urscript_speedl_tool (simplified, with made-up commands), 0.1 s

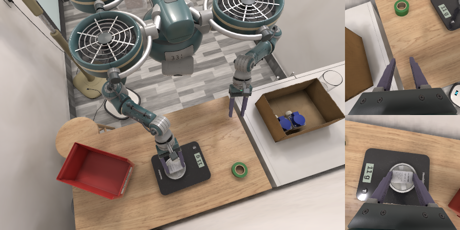R -33 793 100, 19 85 -49, -93 0 -36, 57. L 239 777 324, 2 85 -53, -100 0 -3, 40. Camera 838, -5 92 39, 100 6 0

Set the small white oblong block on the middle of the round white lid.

right: speedl(in_tool([0.000, 0.000, 0.000, 0.00, 0.00, 0.00]), a=5)
right: rq_move(0)
left: speedl(in_tool([0.000, 0.000, 0.000, 0.00, 0.00, 0.00]), a=5)
left: rq_move(129)
